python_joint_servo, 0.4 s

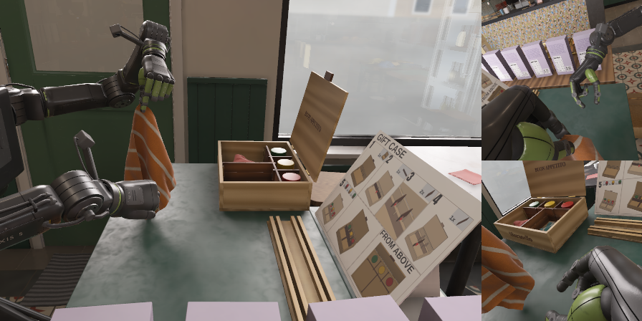R joints 85 67 -84 112 119 -36 31, 457 -127 962, -24 76 -61, 95 30 0, 14, tips 15 26 124, 15 68 125, 6 44 74, -10 40 66, -22 39 60. L joints 90 34 -49 88 111 -87 4, 450 66 1116, -24 -28 -93, -46 88 -14, 0, tips 14 -38 126, 17 -50 125, 6 -45 62, -10 -43 56, -22 -42 51. Torso joints 313. Base. Camera 614 -832 1347, 9 92 -38, 100 -8 4
right.servo_j([1.491, 1.172, -1.474, 1.947, 2.070, -0.635, 0.537])
right.gripper.move(0.014)
right.move_thumb(0.015, 0.026, 0.124)
right.move_index(0.015, 0.068, 0.125)
right.move_middle(0.006, 0.044, 0.074)
right.move_ring(-0.010, 0.040, 0.066)
right.move_little(-0.022, 0.039, 0.060)
left.servo_j([1.575, 0.591, -0.851, 1.530, 1.931, -1.515, 0.077])
left.gripper.move(0.000)
left.move_thumb(0.014, -0.038, 0.126)
left.move_index(0.017, -0.050, 0.125)
left.move_middle(0.006, -0.045, 0.062)
left.move_ring(-0.010, -0.043, 0.056)
left.move_little(-0.022, -0.042, 0.051)
torso.move(0.313)
base.move(0.000, 0.000, 0.000)

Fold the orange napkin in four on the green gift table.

right.servo_j([1.514, 1.107, -1.509, 1.951, 2.043, -0.589, 0.593])
right.gripper.move(0.015)
right.move_thumb(0.015, 0.026, 0.125)
right.move_index(0.015, 0.067, 0.125)
right.move_middle(0.006, 0.043, 0.074)
left.servo_j([1.585, 0.513, -0.837, 1.390, 2.007, -1.624, -0.106])
left.move_thumb(0.017, -0.060, 0.118)
left.move_index(0.021, -0.032, 0.118)
left.move_ring(-0.011, -0.043, 0.056)
left.move_little(-0.021, -0.042, 0.051)
torso.move(0.310)
